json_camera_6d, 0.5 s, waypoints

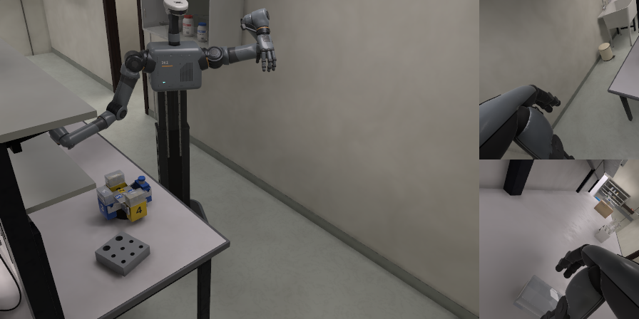R -1006 -2 2067, -6 85 52, -77 -37 52, 72, tips 17 2 124, 28 91 125, 6 91 125, -13 40 66. L 107 -454 1840, -6 85 53, -32 -52 79, 96, tips 17 13 122, 29 -106 123, 6 -107 125, -18 -107 121. Base. Camera 1238, 6 -85 -53
{"right": {"position": [-1.006, -0.002, 2.067], "rotation": [-0.638, 0.370, -0.675, -0.768, -0.374, 0.520], "gripper": 0.072, "thumb": [0.017, 0.002, 0.124], "index": [0.028, 0.091, 0.125], "middle": [0.006, 0.091, 0.125], "ring": [-0.013, 0.040, 0.066]}, "left": {"position": [0.107, -0.454, 1.840], "rotation": [-0.946, 0.120, -0.302, -0.319, -0.518, 0.793], "gripper": 0.096, "thumb": [0.017, 0.013, 0.122], "index": [0.029, -0.106, 0.123], "middle": [0.006, -0.107, 0.125], "ring": [-0.018, -0.107, 0.121]}, "base": [0.000, 0.000, 0.000]}

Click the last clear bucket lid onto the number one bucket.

{"right": {"position": [-1.004, 0.024, 2.083], "rotation": [-0.638, 0.373, -0.674, -0.768, -0.367, 0.524], "gripper": 0.049, "thumb": [0.017, 0.014, 0.124], "index": [0.026, 0.080, 0.125], "middle": [0.006, 0.077, 0.125], "ring": [-0.013, 0.040, 0.065]}, "left": {"position": [0.107, -0.454, 1.841], "rotation": [-0.946, 0.120, -0.302, -0.319, -0.518, 0.794], "gripper": 0.096, "thumb": [0.017, 0.013, 0.122], "index": [0.029, -0.106, 0.123], "middle": [0.006, -0.107, 0.125], "ring": [-0.018, -0.107, 0.121]}, "base": [0.000, 0.000, 0.000]}
